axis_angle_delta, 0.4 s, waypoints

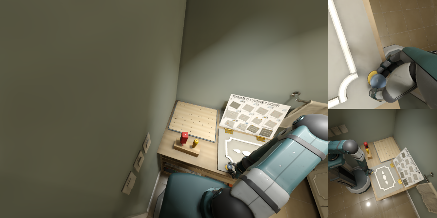R 348 -185 54, 52 30 -80, -69 -40 -60, 36, tips 15 21 125, 24 72 125, 7 72 125. Base. Camera 13 194 967, 60 18 -78, 28 -96 0

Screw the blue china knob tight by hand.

position: 0.3 0.0 0.0; rotation: 0.00 0.00 1.00 53.2; gripper: 3.7; thumb: 0.0 0.0 0.0; index: 0.0 0.1 0.0; middle: 0.0 0.1 0.0
base: 0.0 0.0 0.0
